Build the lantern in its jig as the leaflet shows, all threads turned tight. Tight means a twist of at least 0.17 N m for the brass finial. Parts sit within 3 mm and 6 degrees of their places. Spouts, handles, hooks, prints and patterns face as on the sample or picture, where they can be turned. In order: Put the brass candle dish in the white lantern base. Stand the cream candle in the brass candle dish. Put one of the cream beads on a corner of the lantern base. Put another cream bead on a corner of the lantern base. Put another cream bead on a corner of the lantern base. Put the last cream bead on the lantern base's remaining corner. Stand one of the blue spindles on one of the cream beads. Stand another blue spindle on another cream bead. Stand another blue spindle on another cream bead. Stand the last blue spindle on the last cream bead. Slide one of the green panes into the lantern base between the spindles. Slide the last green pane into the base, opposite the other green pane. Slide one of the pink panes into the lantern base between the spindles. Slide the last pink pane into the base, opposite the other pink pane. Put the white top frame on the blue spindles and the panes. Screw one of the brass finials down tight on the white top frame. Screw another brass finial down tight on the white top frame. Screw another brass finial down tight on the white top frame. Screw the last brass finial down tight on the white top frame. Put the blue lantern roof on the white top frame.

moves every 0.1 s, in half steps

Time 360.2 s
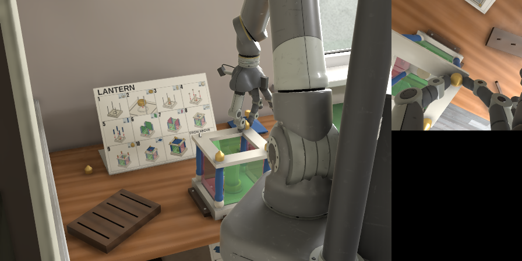C526 R535647569500600500572500570019t500477676i530615665m500520678r470615665e542519490

R498500502500586500500i500492505r500492505
R500500502500560500500i500492505r500492505
R500500502500532500500i500492505r500492505
R500502502500514500500i500492505r500492505
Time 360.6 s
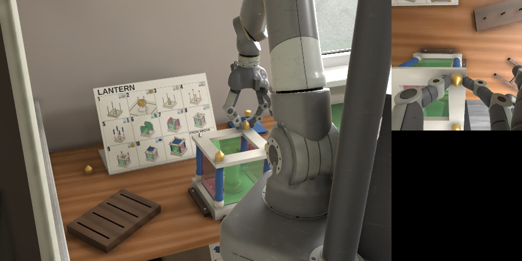C526 R535647569499600500595501530019t500478676i530605671m500520678r470606671e540519490

R500502502500506500500i500492504r500493504
Ri500492504r500496502
hold
Rr500498500
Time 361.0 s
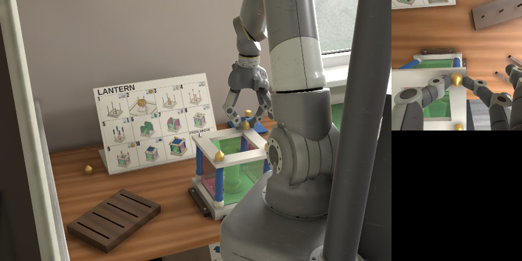C526 R535647569499600500596501528019t500478676i530596675m500520678r470599675e540519490

hold
Rt500511496i500501499m500485494
R500500502502502500500t500520492i500505498m500472488r500502499
Rt500529486i500504498m500459478
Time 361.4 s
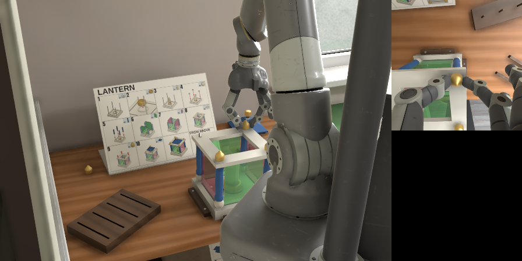C526 R535647569499600500596500527018t500478676i530598675m500519677r470598674e540519489

R500502502500504500500t500529486i500501500m500459477r500499500
R500502502500506500500t500529486i500497501r500497501
R500502502500512498500
R500502502500524498500i500497501r500498501
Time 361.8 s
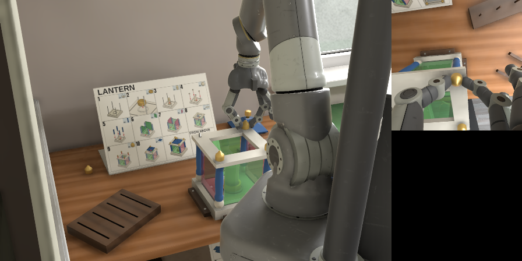C526 R535647569500600500598500520017t500479675i530596675m500519677r470596675e539519489

R500502502500554500500
R502502502500584500500e492500500
R502502502500596500500
R502502502500594500500
